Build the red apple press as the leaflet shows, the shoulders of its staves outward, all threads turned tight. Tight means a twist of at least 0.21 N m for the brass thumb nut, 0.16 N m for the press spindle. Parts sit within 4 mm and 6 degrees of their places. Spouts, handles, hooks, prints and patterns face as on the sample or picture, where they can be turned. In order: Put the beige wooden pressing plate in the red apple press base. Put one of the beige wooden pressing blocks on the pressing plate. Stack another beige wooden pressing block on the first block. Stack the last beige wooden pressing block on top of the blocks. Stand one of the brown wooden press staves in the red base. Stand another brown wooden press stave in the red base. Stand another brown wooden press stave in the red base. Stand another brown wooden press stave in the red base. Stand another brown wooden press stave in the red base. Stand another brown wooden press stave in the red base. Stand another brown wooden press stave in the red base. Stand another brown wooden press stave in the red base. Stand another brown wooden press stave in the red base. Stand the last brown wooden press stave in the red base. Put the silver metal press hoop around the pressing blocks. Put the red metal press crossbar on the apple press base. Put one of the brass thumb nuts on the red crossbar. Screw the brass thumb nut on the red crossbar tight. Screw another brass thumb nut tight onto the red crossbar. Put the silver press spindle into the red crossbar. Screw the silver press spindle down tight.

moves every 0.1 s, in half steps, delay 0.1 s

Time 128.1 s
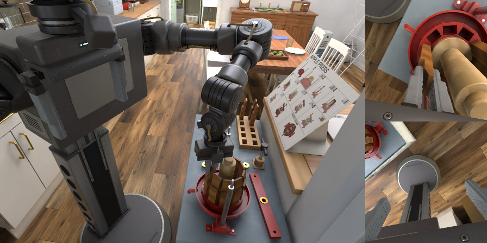C537 R467549319500600500446500416110e420485276 L527640367500600500598500518011e556545413

L500512500
L502512501
L502512501
L502512501
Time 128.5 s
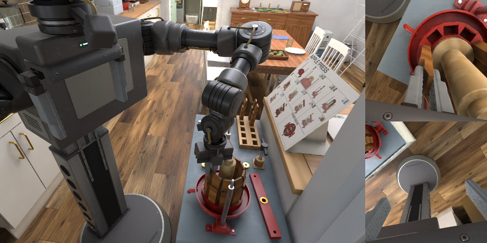C537 R466549319500600500446500416110e420485276 L527643366500600500598500517011e556547413

L500510500
hold
L500502500
hold
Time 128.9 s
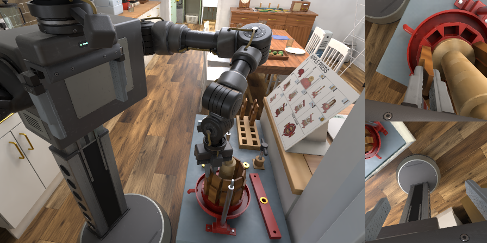C537 R466549319500600500446500416110e420485276 L527644367500600500598500518011e556548412

hold
L500500500
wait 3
L500500500500500500511
hold
hold
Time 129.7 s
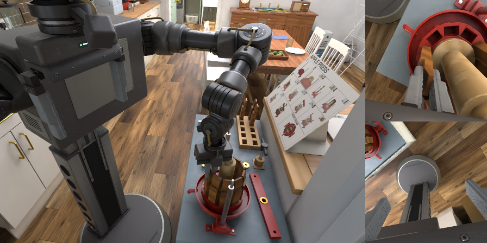C537 R466549319500600500446500416110e420485276 L527644367500600500598500518018e556548412

hold
hold
hold
hold
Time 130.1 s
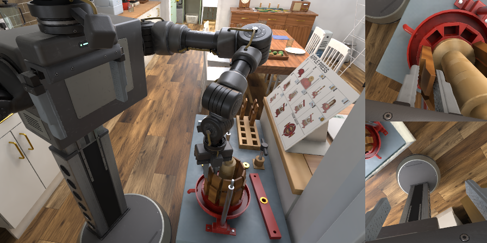C537 R466549319500600500446500416110e420485276 L527644367500600500598500518022e556548412

hold
hold
L498500499
hold
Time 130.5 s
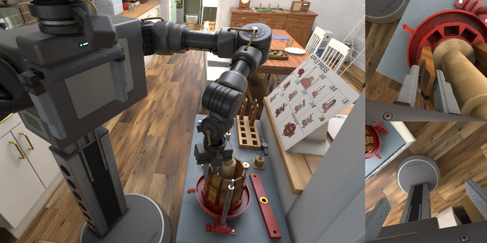C537 R467549319500600500446500416110e420485276 L527644367500600500598500518022e556548412

hold
hold
L502480501
L502458504
L501442516
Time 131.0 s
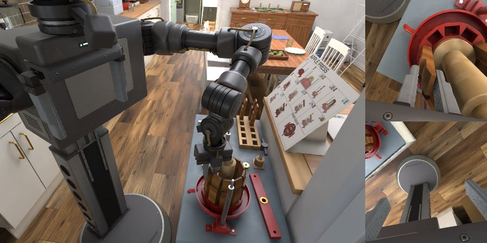C537 R467549319500600500446500416110e420485276 L527643366500600500598500518022e556547412

L499444533
L505456567e512448557
L510468599e519446586
L519478622e520460608
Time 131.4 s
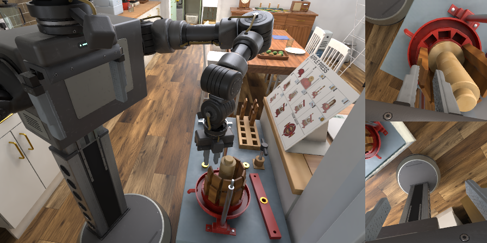C537 R466549319500600500446500416110e420485276 L527632373500600500598500517022e557539419

L523486629e523482627
L534496632e518498641
L544502627e510508649
L557508619e498516651
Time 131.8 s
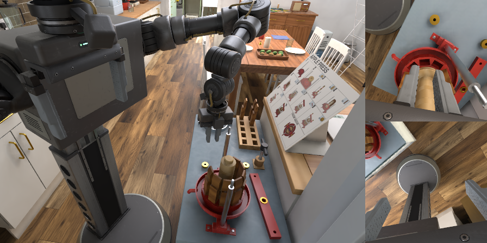C537 R466549319500600500446500416110e420485276 L532629398500600500598500518022e561534444

L568512614e487520654
L579514607e476524646
L586514605e466524634
L588514599501502498500e463522615
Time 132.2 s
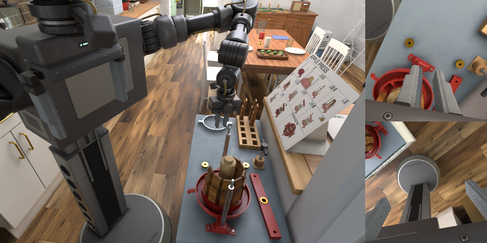C537 R467549319500600500446500416110e420485276 L544631421500600500598500518022e559537474

L590512598501506498500
L592510596501514498500
L593508598501522498500
L592508596501530498500
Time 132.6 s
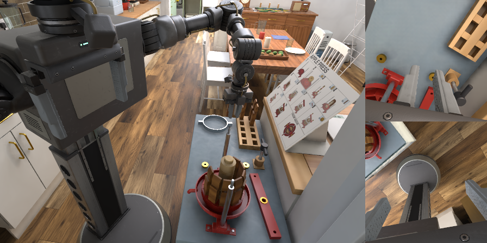C537 R466549319500600500446500416110e420486276 L562634441500600500599500513022e550542496

L594508596501534498500
L594508596501532498500
L594510596501526498500
L593512595501516498500
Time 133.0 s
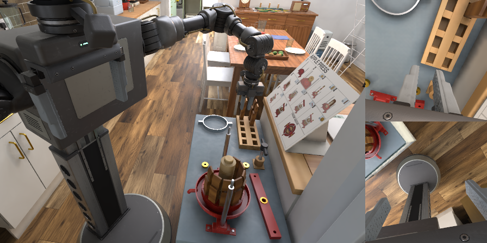C537 R466549319500600500446500416110e420486276 L580636460499600500600501493022e545546505

L591514591e510498485
L581516580
L570520565
L545528540
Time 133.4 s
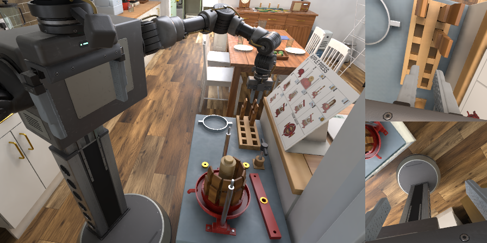C537 R467549319500600500446500416110e420486277 L596639479499600499599501486022e546547503

L525532520e512524486
L509522504
hold
L502500497
